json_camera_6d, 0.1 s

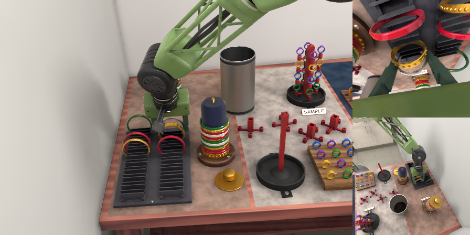R -12 30 1056, 9 57 81, -99 8 6, 68. Base. Camera 1515, -10 -82 -57
{"arm": {"position": [-0.012, 0.030, 1.056], "rotation": [0.032, 0.816, -0.577, -0.995, 0.081, 0.059], "gripper": 0.068}, "base": [0.000, 0.000, 0.000]}

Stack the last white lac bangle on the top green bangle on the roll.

{"arm": {"position": [-0.014, 0.015, 1.045], "rotation": [0.032, 0.815, -0.578, -0.995, 0.081, 0.058], "gripper": 0.065}, "base": [0.000, 0.000, 0.000]}
